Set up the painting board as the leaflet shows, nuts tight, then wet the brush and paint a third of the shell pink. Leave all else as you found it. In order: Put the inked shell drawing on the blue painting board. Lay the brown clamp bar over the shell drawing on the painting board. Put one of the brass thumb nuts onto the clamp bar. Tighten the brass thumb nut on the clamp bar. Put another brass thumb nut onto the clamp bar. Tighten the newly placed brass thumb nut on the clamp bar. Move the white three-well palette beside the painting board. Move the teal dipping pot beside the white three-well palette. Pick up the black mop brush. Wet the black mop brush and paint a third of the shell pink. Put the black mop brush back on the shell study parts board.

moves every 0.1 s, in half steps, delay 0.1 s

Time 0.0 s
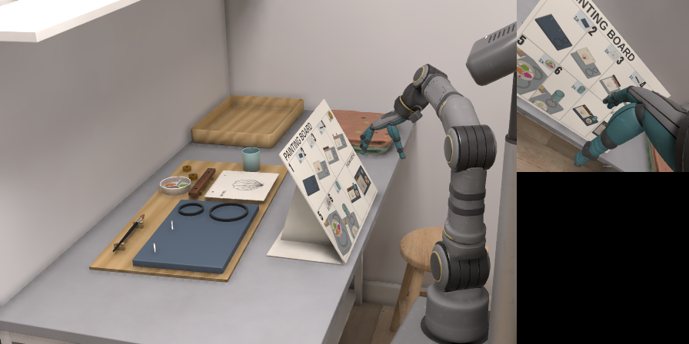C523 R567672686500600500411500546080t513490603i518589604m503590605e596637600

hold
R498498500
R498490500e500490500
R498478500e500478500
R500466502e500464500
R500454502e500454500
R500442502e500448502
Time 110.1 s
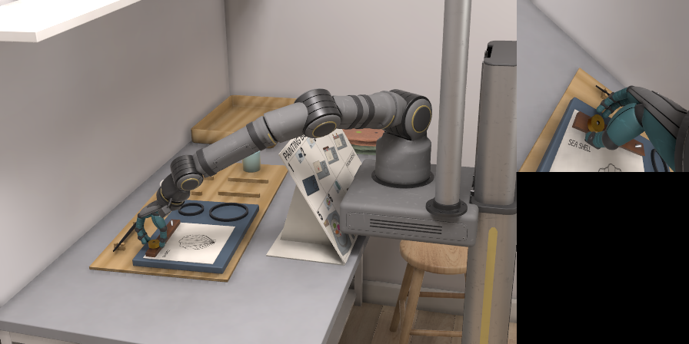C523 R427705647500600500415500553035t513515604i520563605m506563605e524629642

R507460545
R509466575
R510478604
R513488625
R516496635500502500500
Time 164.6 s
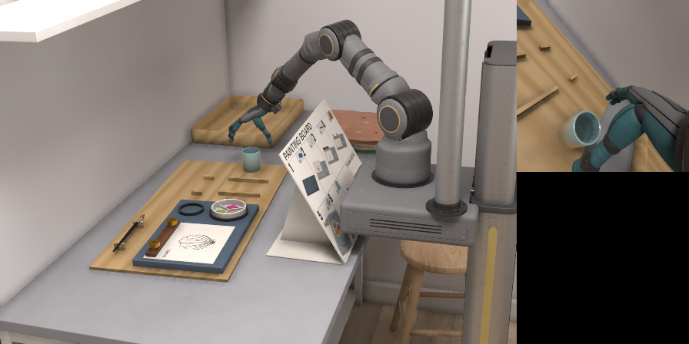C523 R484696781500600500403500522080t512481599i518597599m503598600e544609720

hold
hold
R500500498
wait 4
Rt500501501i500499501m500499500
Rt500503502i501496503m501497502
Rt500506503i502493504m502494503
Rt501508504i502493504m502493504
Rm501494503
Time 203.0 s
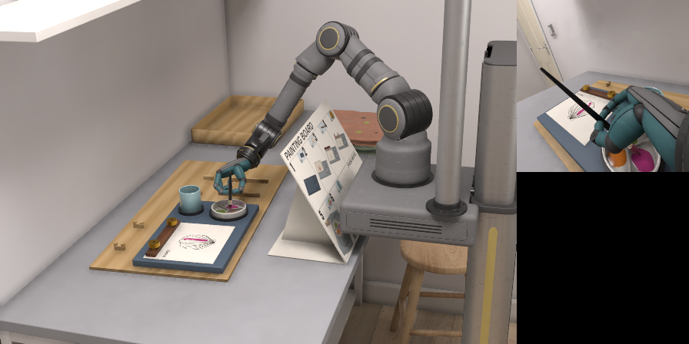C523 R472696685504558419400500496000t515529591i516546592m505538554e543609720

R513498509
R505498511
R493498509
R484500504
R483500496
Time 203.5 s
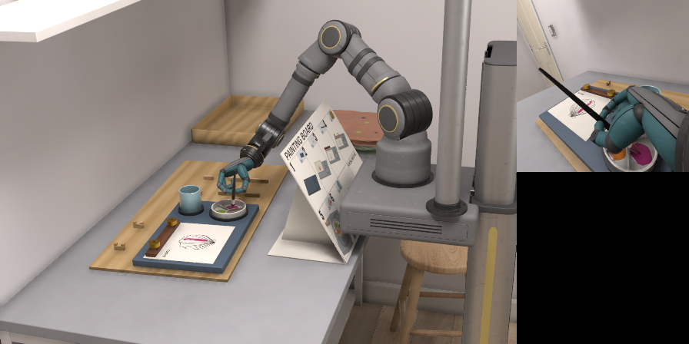C523 R473696686504558419400500496000t514529591i516546592m505538554e544609720

R489500491
R503500490
R513500492
R516500502
R513498509
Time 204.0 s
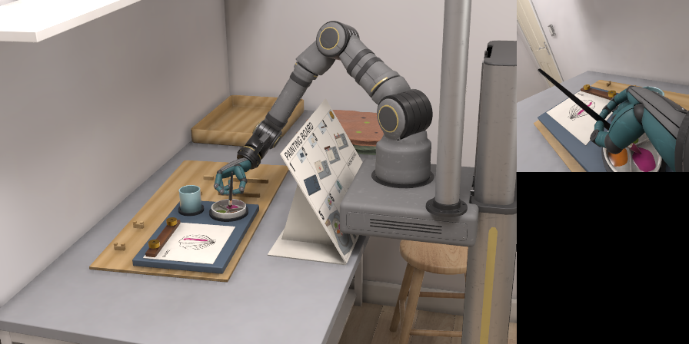C523 R473696684504558419400500496000t514529591i516546592m505538554e544609720

R503498512
R493498511
R491490507
R492482501
R493466491
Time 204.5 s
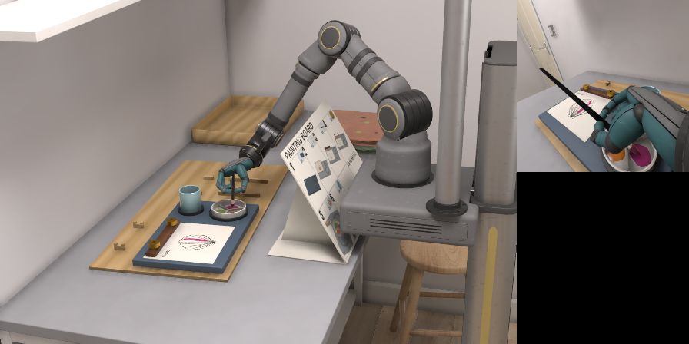C523 R473696686504558419400500496000t514529591i516546592m505538554e544608720

R489456479
R475456457
R458464434
R439478411
R425490396
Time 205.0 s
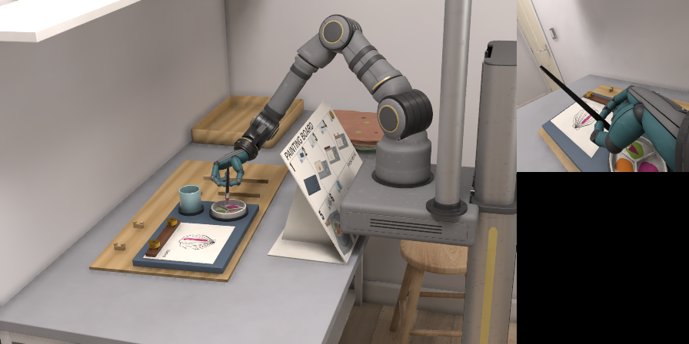C523 R469689681504558419400500496000t514529591i516546592m505538554e544604716

R420498387
R420500387
R427508394
R434514405500502502500
R442524420
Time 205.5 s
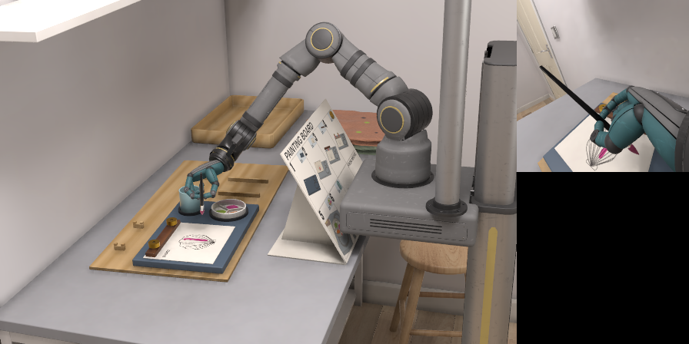C523 R454688659504558419400501495000t514529591i516546592m505538554e534609710

R452528431
R464526450
R476520465
R486510482
hold
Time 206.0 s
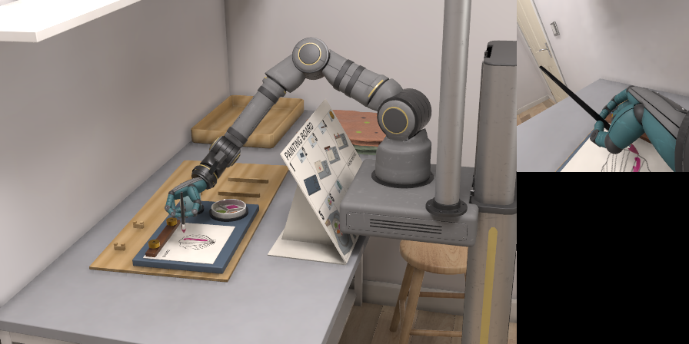C523 R445693646504558419400500496000t514529591i516546592m505538554e526617705

hold
R500500500
hold
hold
R502502498
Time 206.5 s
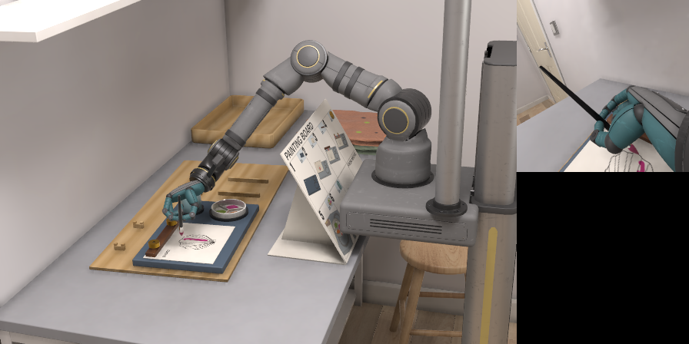C523 R444694645503558419400500496000t514529591i516546592m505538554e525618705

R503508494
R503514492
R503520492
R505518493
R507516495
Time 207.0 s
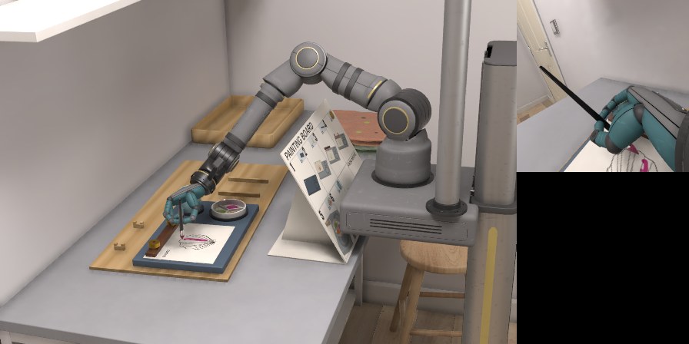C523 R444696643503558419400500496000t514529591i516546592m505538554e524620705

R516510496
R522506495t501504497i500497498
R528500495e509492509
R530500494
R530498494
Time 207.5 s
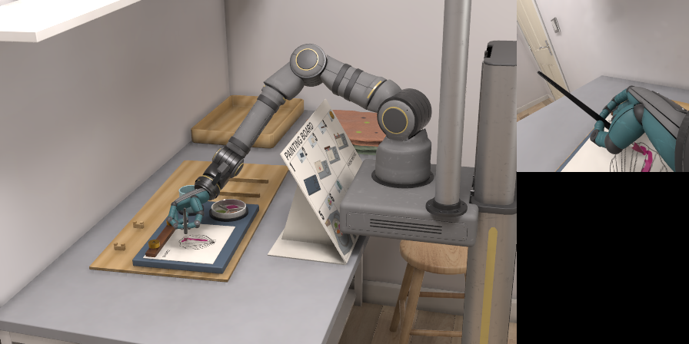C523 R448698642503558419400500496000t515529590i515546592m505538554e525620707

R530500494
R530498494
R529498493
R530498494
R529500493
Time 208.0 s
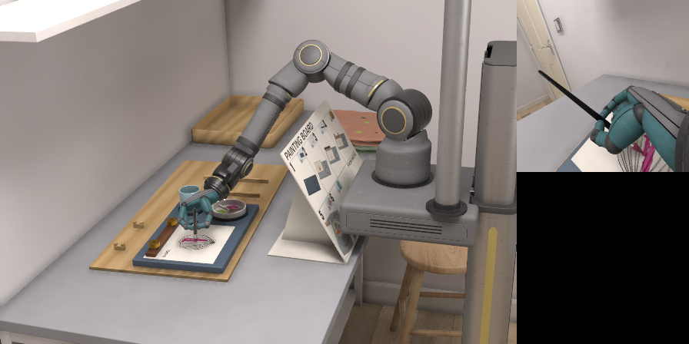C523 R454698641503558419400500496000t515529589i515547592m505538554e528618710

R529500493
R527500493
R521498491
R511500491
R497500494
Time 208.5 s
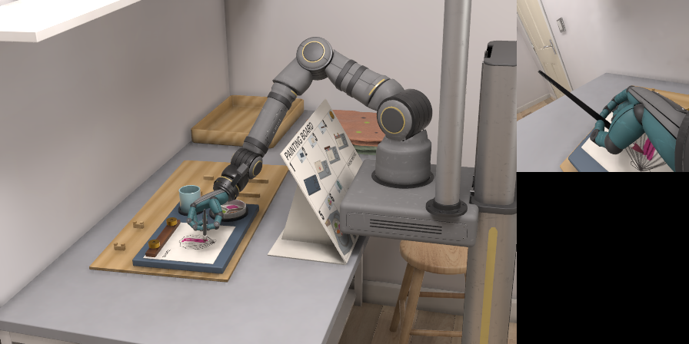C523 R459698639503558419400500496000t515529589i515547592m505538554e529617711

R488500499
R480498504t501503500i501496498
R475498507
R473498507
R471498507
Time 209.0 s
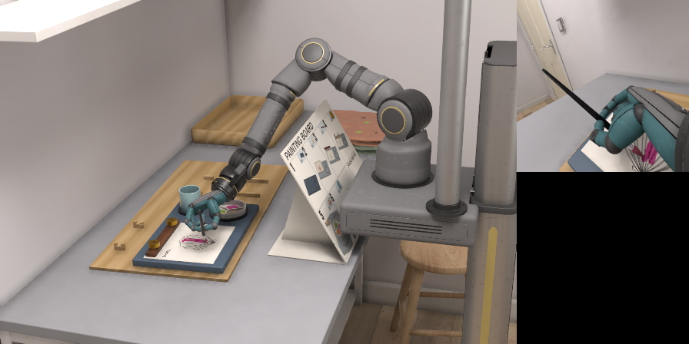C523 R456698639503558419400500496000t515529590i516546592m505538554e528619710

R471500507
R471500507
R471500509
R471498509
R471498509
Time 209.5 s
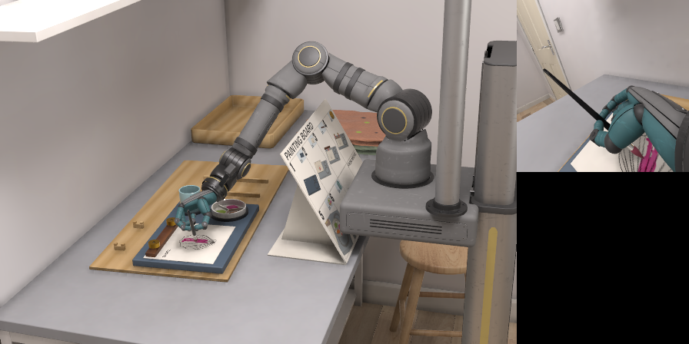C523 R450698640503558419400500496001t515529590i516546592m505538554e525620707

R471498509
R473496507
R475492509
R483480508
R496466515
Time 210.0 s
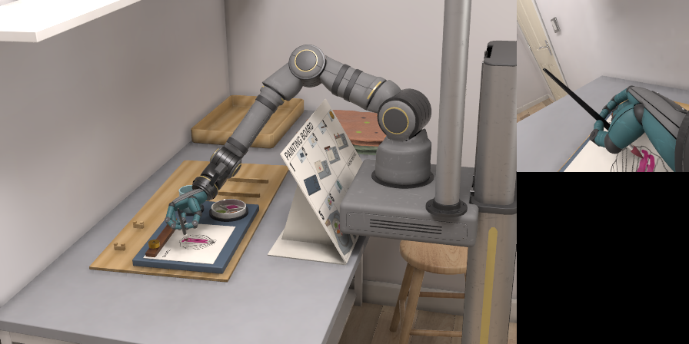C523 R445697642503558419400500496001t515529591i516546592m505538554e523620704

R514452533
R533444555
R552454578
R566468597
R576484612
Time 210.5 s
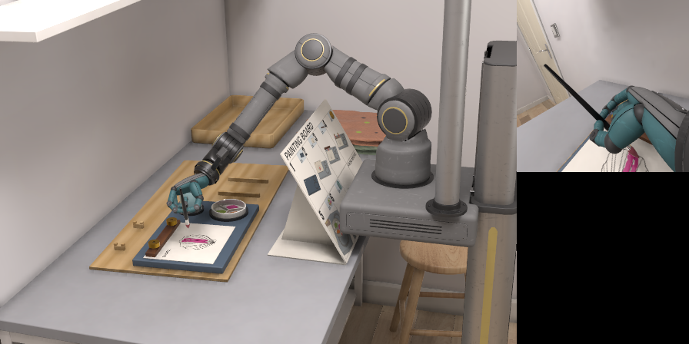C523 R448689649503558419400499496001t515529591i516546592m505538554e529613707

R581492619
R583498621
R583500621
R578506614
R570510600
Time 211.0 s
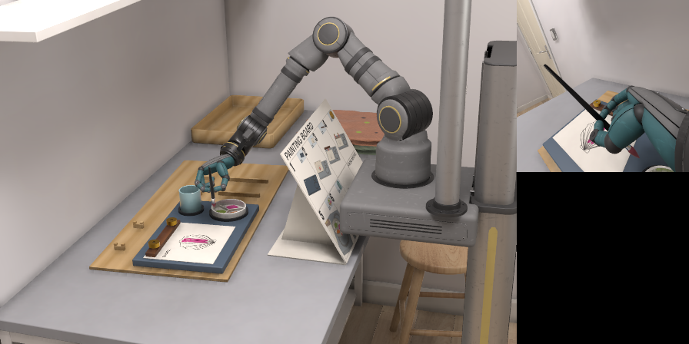C523 R463687672502558419400499497001t515529591i516546592m505538554e541605714

R551520573
R529524543
R513520521
Rt499504498
hold
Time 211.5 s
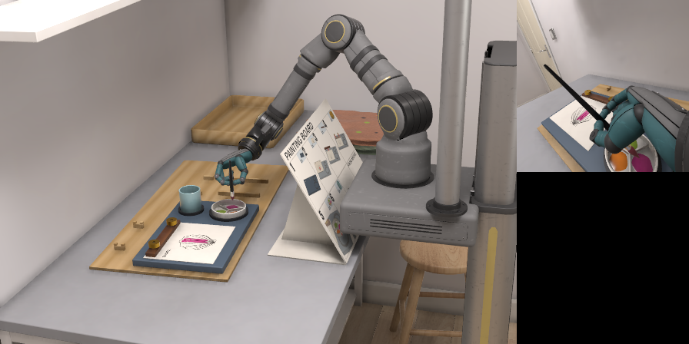C523 R473691685503558419400500496001t515529591i516546592m505538554e546605719

hold
hold
R500506500496500498500
R500514500492500499500
R502524500488500499500
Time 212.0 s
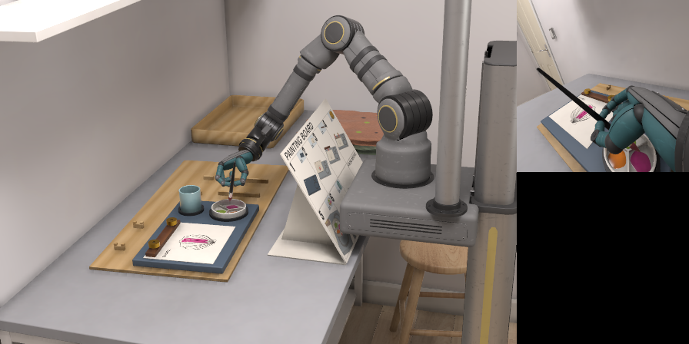C523 R473692686503557418400500496000t514529590i516546592m505538554e545606719

R502528502488500499500
R502524502
R498516502
R494508501498500500500
R490504499
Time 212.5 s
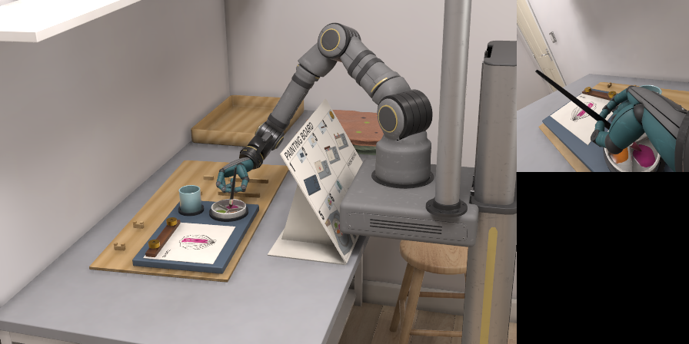C523 R473696686503552415400500496000t514529590i516546592m505538554e544611722

R493502495
R501500494
R512498497
R518498502
R513500509
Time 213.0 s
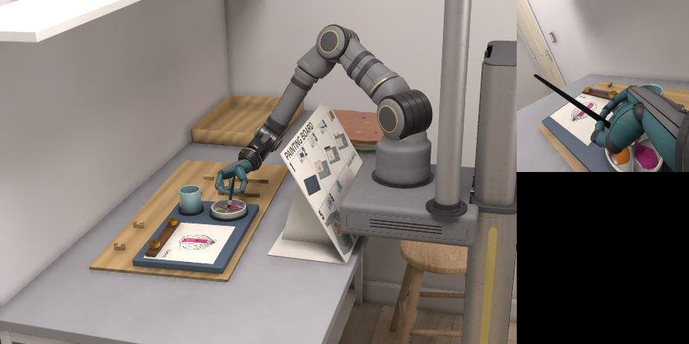C523 R473696685503552415400500496000t514529590i516546592m505538554e544611722

R503500512
R491500509
R484500502
R485500494
R491500491t502503499
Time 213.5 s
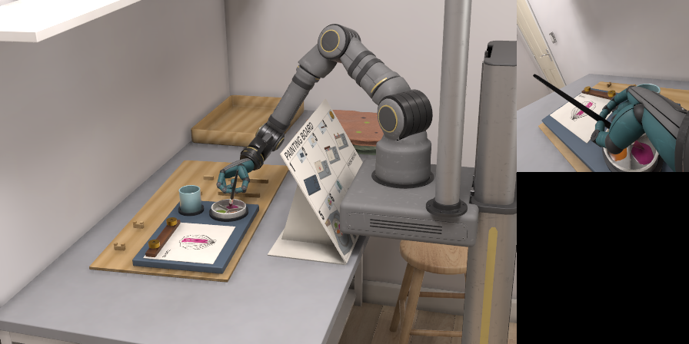C523 R473696686503552415400500496000t514529590i516546592m505538554e543612722

R503498492
R513498494
R516498502
R513500509
R503500512
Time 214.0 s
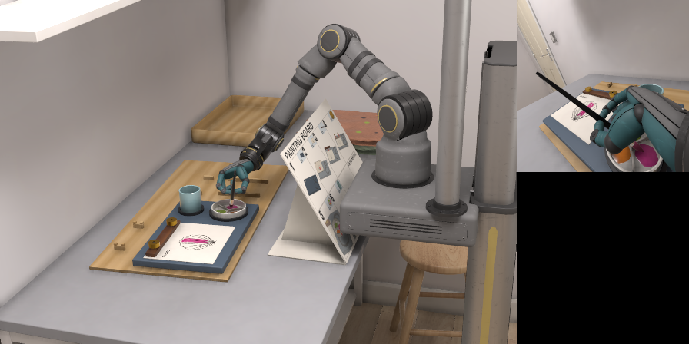C523 R474696685503552415400500496000t515529590i516546592m505538554e544611722

R493498511
R491490505
R492480499
R493464491
R487454477
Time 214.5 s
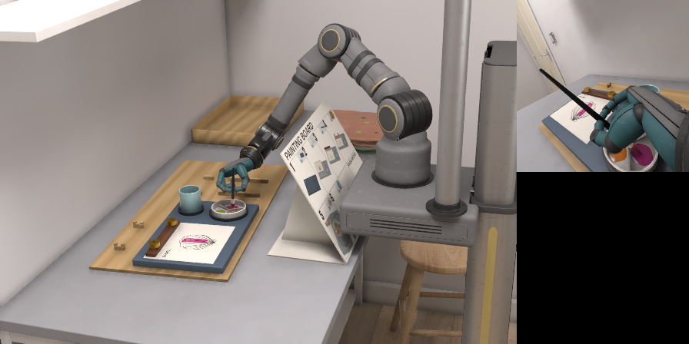C523 R473695686503552415400500496000t515529590i516546592m505538554e544611722

R473456455
R456466431
R437480409
R427490394
R420496385
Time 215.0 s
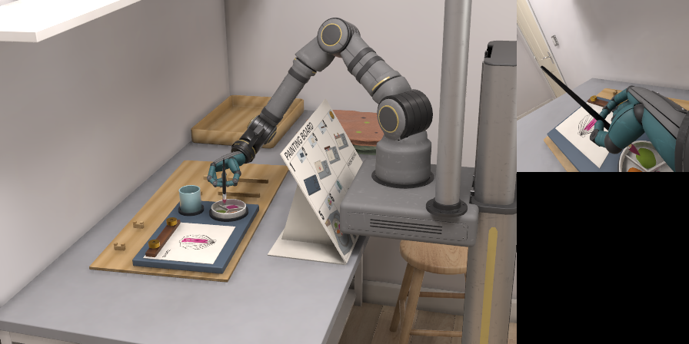C523 R466688675504552415400500496000t515529590i516546592m505538554e541608716

R420502385
R425508392
R432516401
R442524416
R451528429
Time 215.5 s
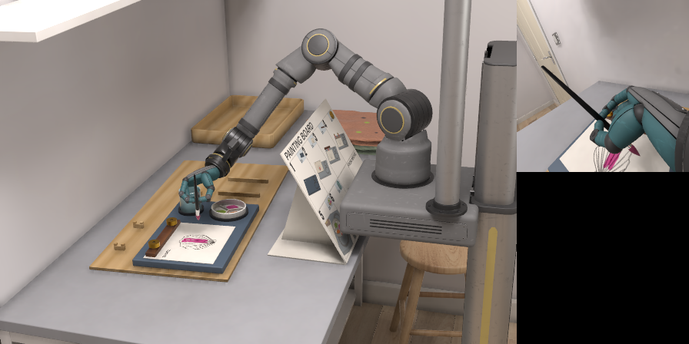C523 R451689653504552415400500495000t515529590i516546592m505538554e529615710

R464526448
R476520465
R486512482
hold
R498502498
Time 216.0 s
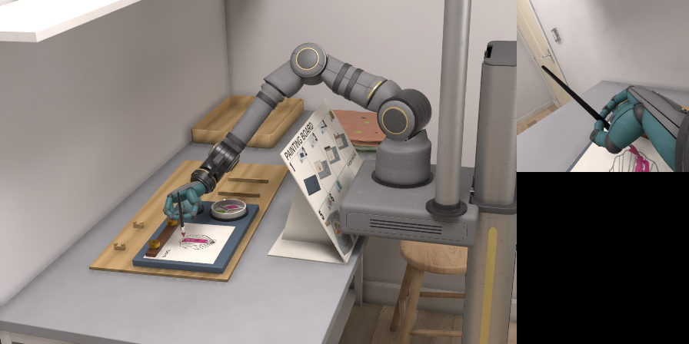C523 R444693644504552415400500496000t515529590i516546592m505538554e525620707

hold
hold
hold
R500502498
R499506494
R499512492
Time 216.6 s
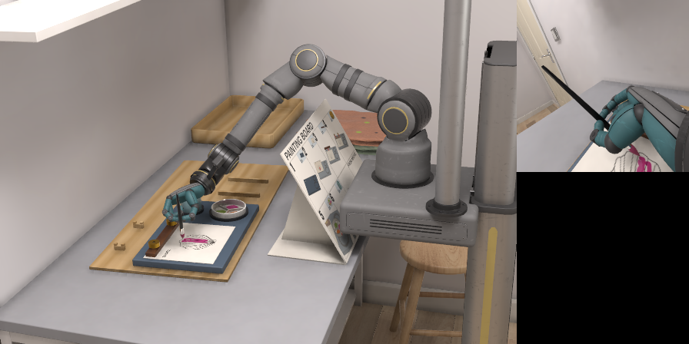C523 R444694644503552415400500496000t515529590i516546592m505538554e524621706

R499516492
R503514494
R509512495
R517506494
R524502495
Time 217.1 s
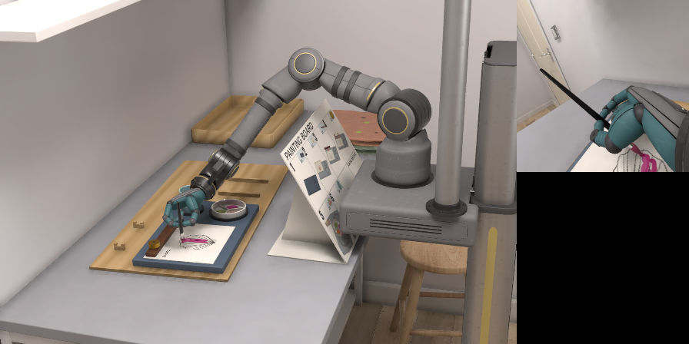C523 R445697642503552415400500496000t515529590i516546592m505538554e524623707

R528500495
R530500494
R529500493
R530498494
R530498494
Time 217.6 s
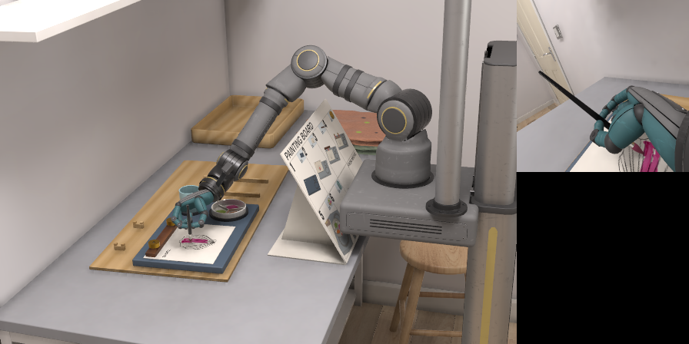C523 R450697641503552415400500496000t515529590i516546592m505538554e526622710

R530498494
R529500493
R529500493
R529500493
R530500494
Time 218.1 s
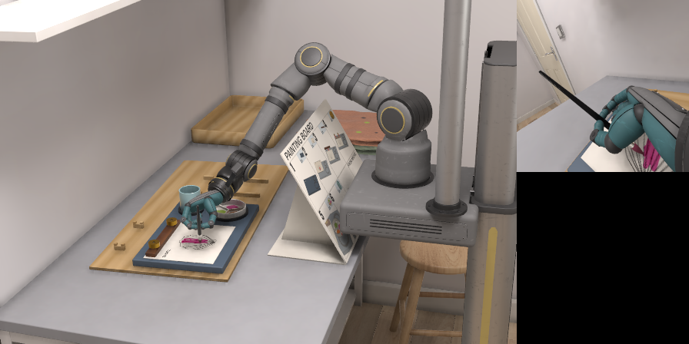C523 R456697639503552415400500496000t515529590i516546592m505538554e528621712

R525498493
R519498490
R507498491
R495500495
R484500500
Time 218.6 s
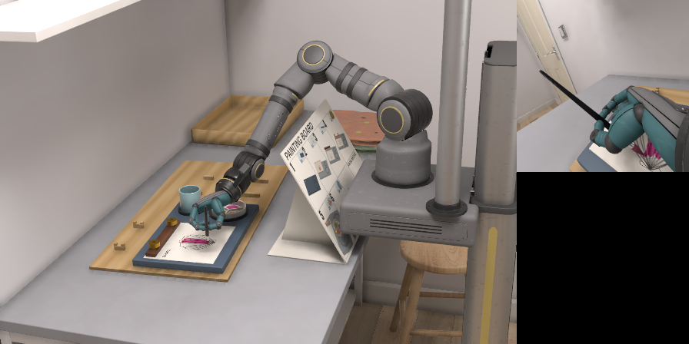C523 R459697637503552415400500496000t515529590i516546592m505538554e529621714

R476500503
R473500507
R473498507
R473498507
R471498509
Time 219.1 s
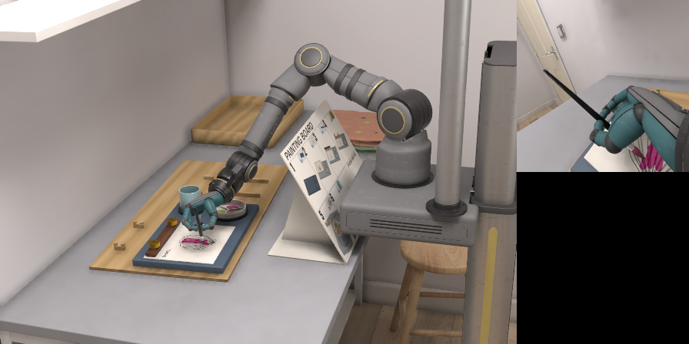C523 R454697638504552415400500496000t515529590i516546592m505538554e527622712

R471500507
R471500509
R471498507t499503499i501495497
R471498509
R471498507
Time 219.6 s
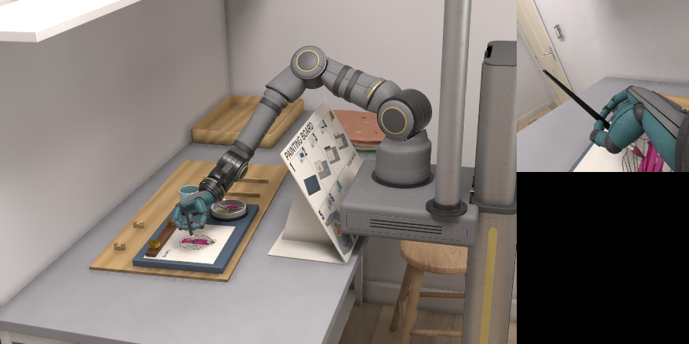C523 R448697640504552415400500496000t515529590i516546592m505538554e525623709

R473496507
R477490509
R483480506
R489462505
R494446503
